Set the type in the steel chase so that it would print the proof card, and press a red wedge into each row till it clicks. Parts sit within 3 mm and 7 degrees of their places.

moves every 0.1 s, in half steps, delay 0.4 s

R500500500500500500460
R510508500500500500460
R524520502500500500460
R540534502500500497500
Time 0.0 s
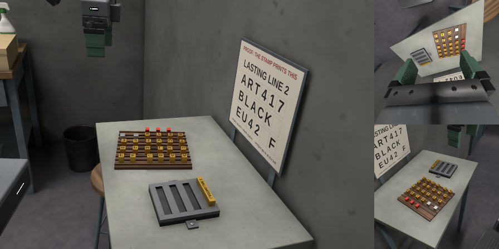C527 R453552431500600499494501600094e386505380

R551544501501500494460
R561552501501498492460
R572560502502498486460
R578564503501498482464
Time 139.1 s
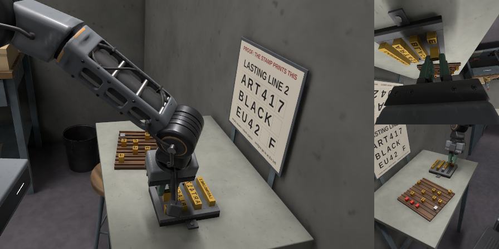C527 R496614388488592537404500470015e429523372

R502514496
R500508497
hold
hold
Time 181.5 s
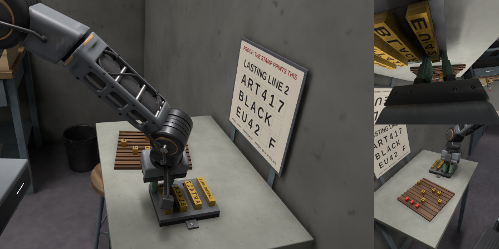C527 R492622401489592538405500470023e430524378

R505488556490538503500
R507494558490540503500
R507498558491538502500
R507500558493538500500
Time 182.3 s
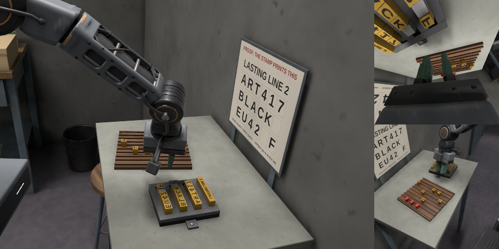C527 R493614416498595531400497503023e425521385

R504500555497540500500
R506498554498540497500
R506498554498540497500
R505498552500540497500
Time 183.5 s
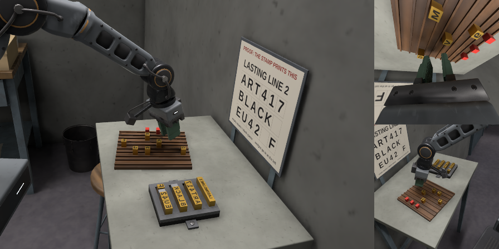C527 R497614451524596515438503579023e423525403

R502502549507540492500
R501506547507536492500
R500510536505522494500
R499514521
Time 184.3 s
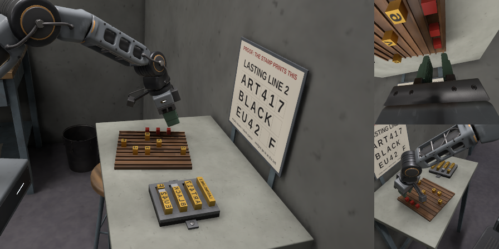C527 R498615471539592505487500599023e422533416

hold
R503512500
R506526498
R506528498
R502518499
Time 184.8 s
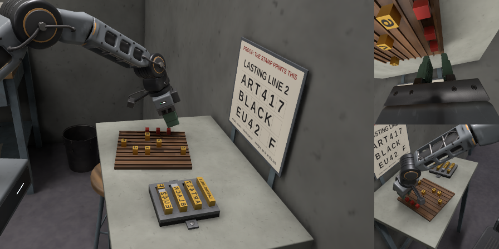C527 R498616472539592505488500599023e423534417

R500508500
hold
hold
hold
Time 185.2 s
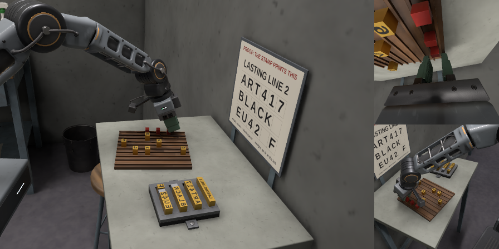C527 R499621472539592505488500599023e424536418

R500500500500502500477
hold
R500500500500500500500
hold
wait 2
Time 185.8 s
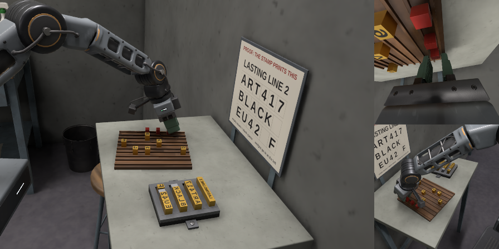C527 R499621472539592505488500599023e424537418

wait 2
R500482500
R499464498500498500500
R501454492498484504500
R504460482493470508500
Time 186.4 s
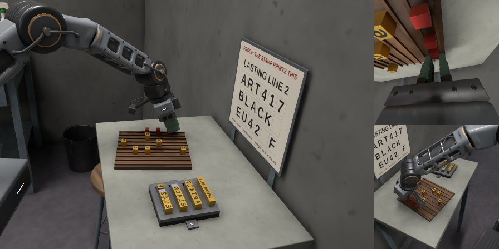C527 R499621472539592505488500599015e424537418

R507472470493462508500
R508484461493460508500
R510492454496460508500
R509498453496462508500
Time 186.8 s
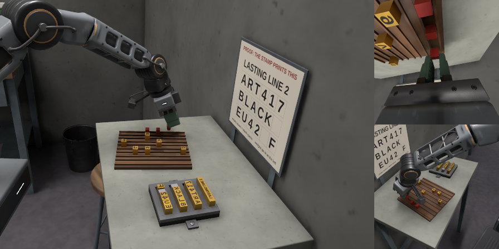C527 R499615472538592506484500599015e423534416

R509500453495462506500
R506500452496460505500
R506500452498460504500
R506500452498460504500
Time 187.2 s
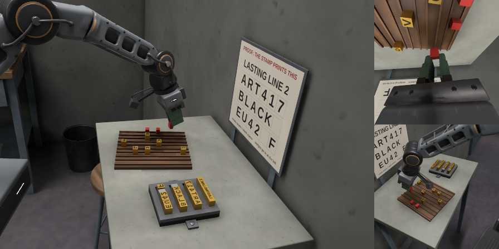C527 R501611464530595512456503590015e424530410

R508500451499460506500
R507502450501460504500
R505500451501460502500
R505500451501458502500
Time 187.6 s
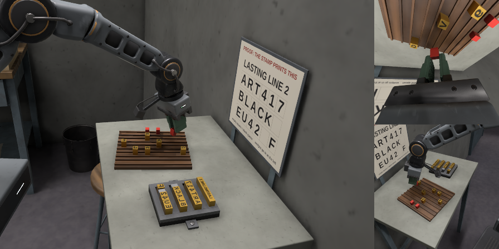C527 R502611455523596516436502576015e426528404

R505500451502458503500
R507500450504460502500
R507498450504460499500
R505500448504460499500
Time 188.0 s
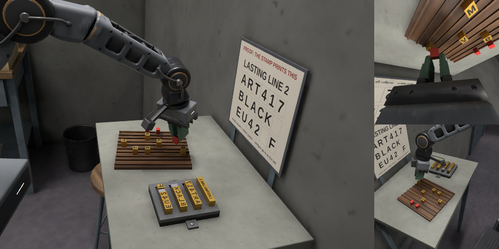C527 R503611443513597522414500552015e428527399

R505500448506460501500
R505500448507460500500
R504500446509460498500
R504500446509462498500
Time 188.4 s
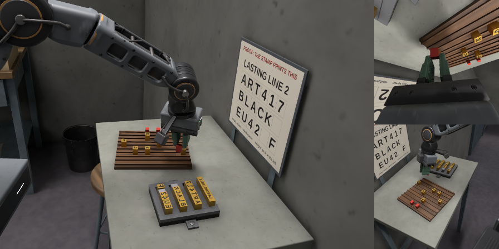C527 R504611433505596528403498524015e430527393

R504502446510462497500
R505506451510464497500
R505512464506476498500
R504518479
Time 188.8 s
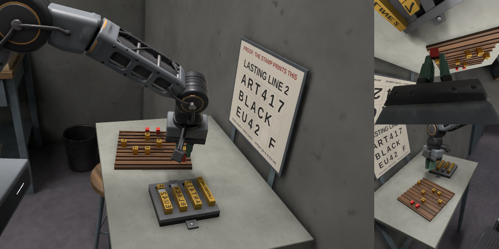C527 R505611422496594533400498495015e433528387

hold
R500504497
hold
hold
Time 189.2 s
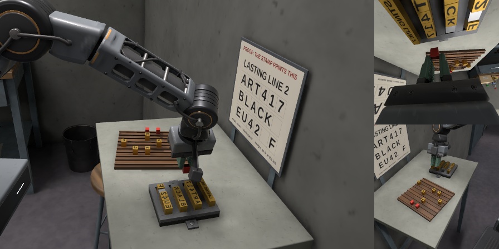C527 R506612412489592538404500471015e436530382

hold
R500512500
R500524497502500499500
R502524496
R504516495
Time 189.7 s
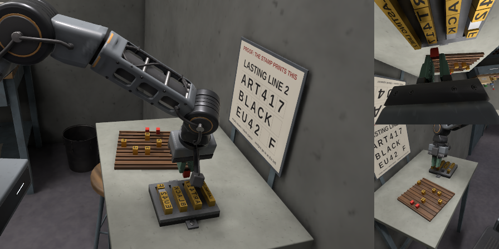C527 R507614411489592537404500470015e436531382

R502512496499500498500
R500514500
R498512501
R500510500
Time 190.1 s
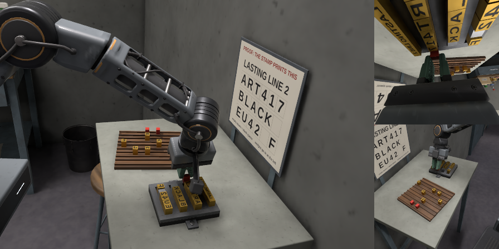C527 R507618410489592538404501470015e438532382

hold
hold
R500504500500500500510
R500504500500500500508
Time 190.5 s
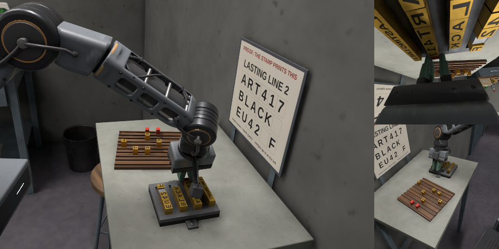C527 R507621410490592537404501470015e438533382

hold
hold
R500498500
R498484501
R498474501
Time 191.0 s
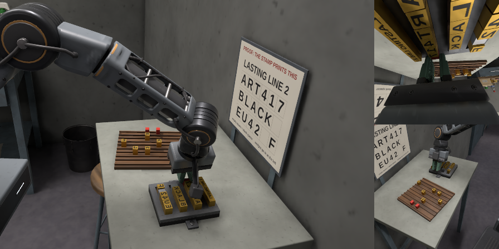C527 R507621410490592537404502471015e438533382

R498480501
hold
hold
hold
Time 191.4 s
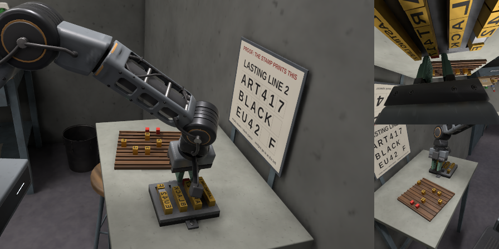C527 R507619410490592537404501470023e438533382

R500500500500500500477
hold
hold
hold
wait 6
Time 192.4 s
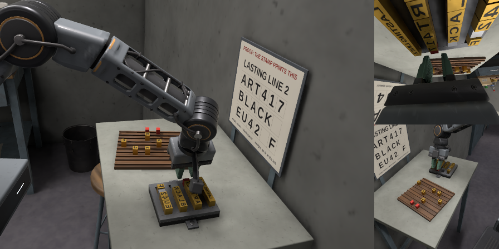C527 R507618410490592537404501471023e437532382

hold
R500506500
R500512500
R500512500
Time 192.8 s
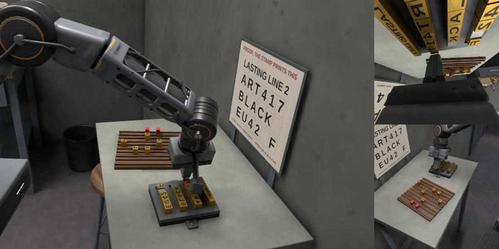C527 R507618410490592537404501471000e437532382

hold
hold
R500512500
R500518500
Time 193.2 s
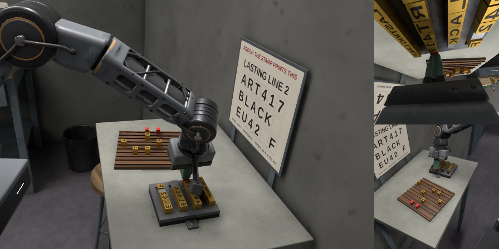C527 R507619410490592537404501470000e438532382

R500526500
R500534500
R500534500
R500530500
R500518500
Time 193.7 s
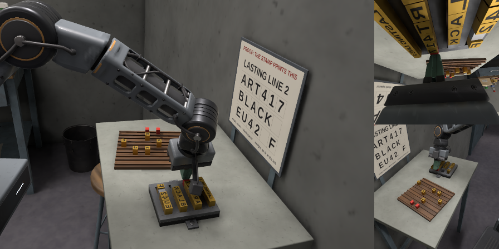C527 R507619410490592537404502470000e438533382

R500506500
R500504500
hold
R500504500
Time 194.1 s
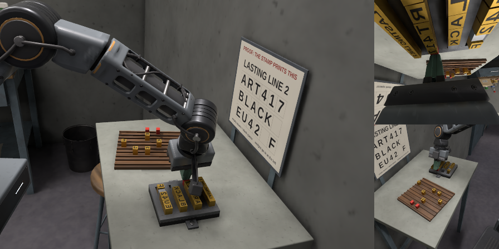C527 R507619410491592537404502471000e438533382

hold
R500500500500500500523
R499484506
R497468512500502500500
R494468528497516502500
R489482541492530503500
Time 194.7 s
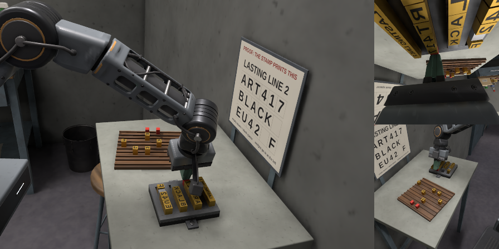C527 R507619410490592537404501471000e438533382

R489494551490538503500
R489498551490540503500
R489500549491540502500
R489500549494538502500
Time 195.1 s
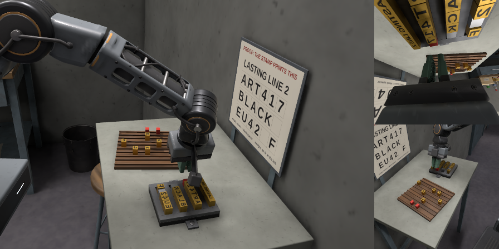C527 R506614413491592537403501475014e436530383

R489500549494538502500
R489500549494540499500
R488500547494540499500
R488500547497540500500
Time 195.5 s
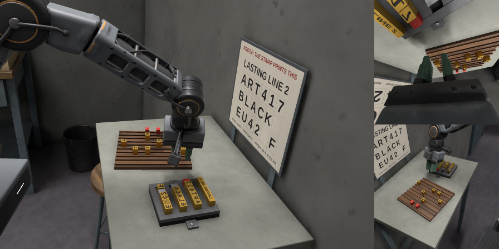C527 R504613423499595531400498503023e431527388

R491502547497540500500
R490500546497540500500
R489500544498540497500
R489500544499540496500
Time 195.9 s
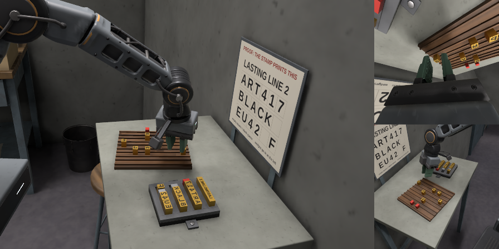C527 R501613434507596526405499532023e428525394

R487500545500540497500
R487498545502540496500
R486498544502540496500
R487498543504540495500
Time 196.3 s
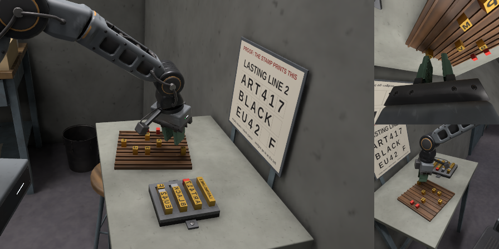C527 R499614443516597521418501558023e425525399

R487500543504540495500
R487500543504540495500
R485500542505540494500
R485502542507540492500
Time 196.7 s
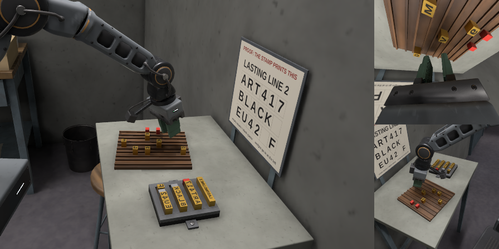C527 R497613453524596515439503579023e422525404

R485502542507540492500
R485506539507536492500
R488512530504524495500
R492514519
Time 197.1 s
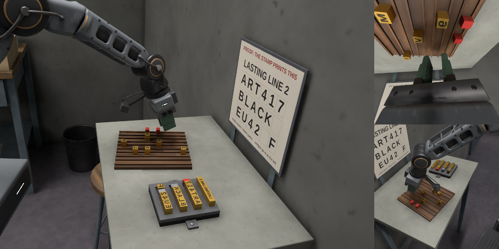C527 R494613462532594509464503593023e420527409

R496510508
hold
R502500499
hold
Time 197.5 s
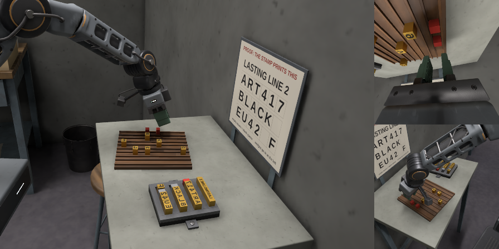C527 R491614470538592505486500599023e418529415

hold
hold
R500514500
R498528501
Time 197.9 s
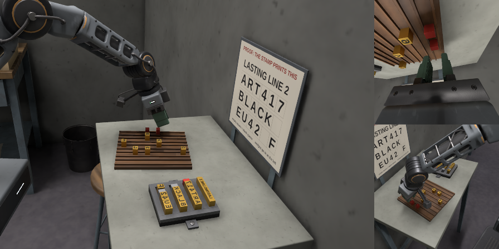C527 R490616471539592504488500599023e419530416

R498530501500498500500
R500520500
hold
hold
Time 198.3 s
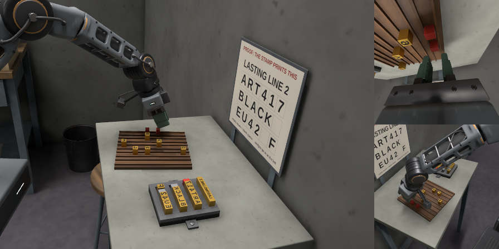C527 R490618471539592504488500599023e419530416

R500500500
hold
R500500500500500500477
hold
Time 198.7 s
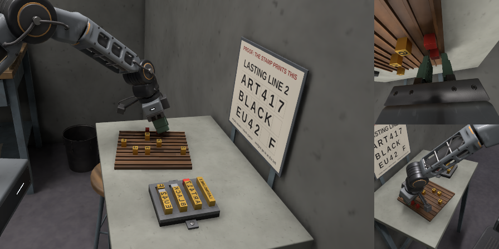C527 R490621471539592505487500599023e420532417

hold
hold
hold
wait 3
R500482500
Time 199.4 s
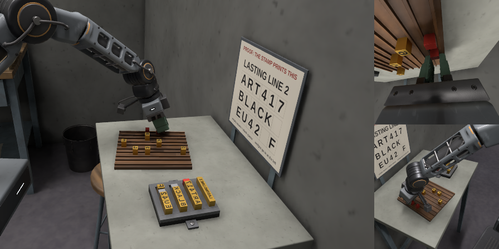C527 R490622471539592505487500599015e420532417

R500464497500498500500
R501454492498486504500
R504460482495470506500
R508472468493462508500
R508484458493460508500
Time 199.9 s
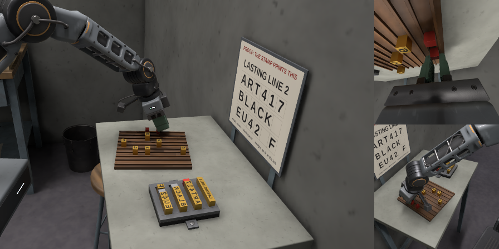C527 R490619471539592505487500599015e420532417

R509494453495462509500
R511498451496462508500
R509500450496460505500
R508500451496460505500
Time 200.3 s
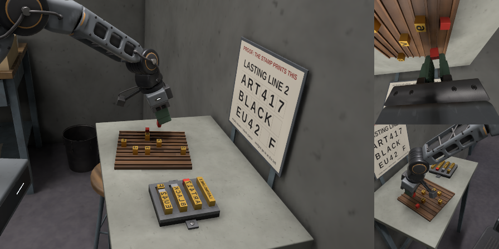C527 R491612466533594509466503594015e419527412

R506500452496460505500
R508502451498460504500
R508500451501460504500
R507500450501460504500
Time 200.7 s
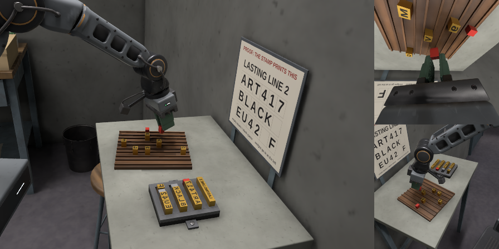C527 R493611456525596515441503581015e420524405

R505500448500460503500
R505500448501460502500
R505500448504458502500
R505500448504458502500
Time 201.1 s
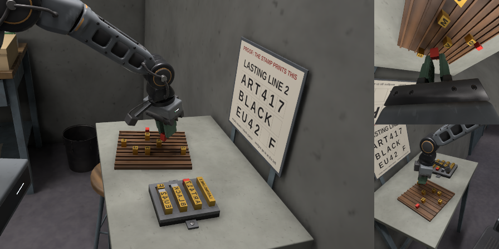C527 R495611447517597520423501563015e422523400

R505498448504460499500
R505498448504460499500
R507498447506460501500
R507500447507460500500
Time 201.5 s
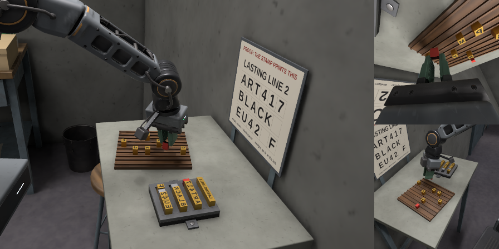C527 R496611435507596526406498534015e423522394

R506500445509462498500
R505502444509462498500
R506504445510462497500
R504508449510464497500
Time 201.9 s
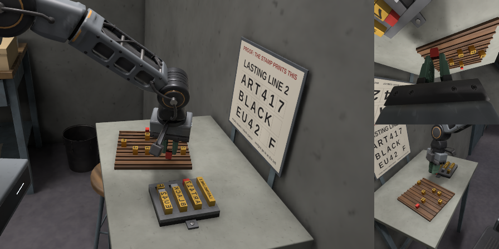C527 R497611425500595530400497509015e426522389

R502512463506476498500
R503516480
R502512493
hold
